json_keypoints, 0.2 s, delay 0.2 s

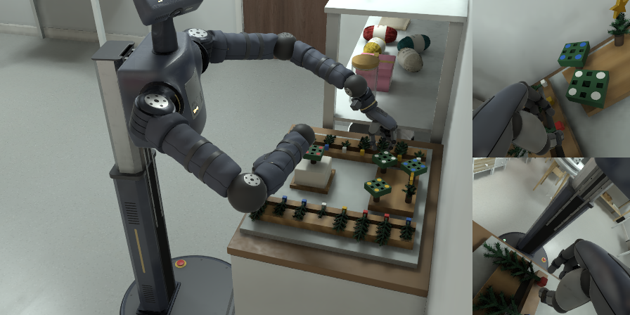R 339 -87 75, -1 0 -100, -99 15 1, 14, tips 15 26 124, 15 68 125, 6 43 74, -10 40 66, -22 39 59. L 683 173 79, -2 -14 -99, -99 15 0, 15, tips 15 -26 124, 15 -68 125, 6 -44 75, -10 -40 66, -22 -39 59. Base. Camera 559 -1404 1100, -19 81 -56, 98 19 -5
{"right": {"points": [339.5, -88.0, 194.9, 355.9, -90.1, 74.8, 321.8, -84.8, 75.0], "thumb": [15.1, 25.9, 124.2], "index": [15.0, 67.6, 125.3], "middle": [6.3, 43.2, 74.0], "ring": [-9.8, 40.3, 66.1], "little": [-21.5, 39.0, 59.3]}, "left": {"points": [685.8, 189.0, 197.4, 665.8, 175.2, 78.5, 700.6, 169.8, 78.5], "thumb": [15.0, -25.5, 124.5], "index": [15.4, -67.7, 125.2], "middle": [6.1, -43.6, 74.7], "ring": [-9.6, -40.4, 66.4], "little": [-21.7, -38.9, 59.3]}, "base": [0.0, 0.0, 0.000]}

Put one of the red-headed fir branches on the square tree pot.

{"right": {"points": [338.5, -88.0, 178.0, 349.7, -89.3, 57.9, 326.0, -85.6, 58.1], "thumb": [15.1, 32.1, 124.2], "index": [16.1, 59.0, 125.4], "middle": [6.2, 43.2, 74.1], "ring": [-9.8, 40.3, 65.8], "little": [-21.3, 38.9, 59.3]}, "left": {"points": [686.0, 188.9, 197.3, 665.6, 175.2, 78.5, 701.0, 169.7, 78.5], "thumb": [14.8, -24.7, 124.6], "index": [15.1, -68.1, 125.2], "middle": [6.0, -43.5, 74.7], "ring": [-9.7, -40.4, 65.6], "little": [-21.5, -38.8, 59.1]}, "base": [-0.2, 0.0, 0.000]}
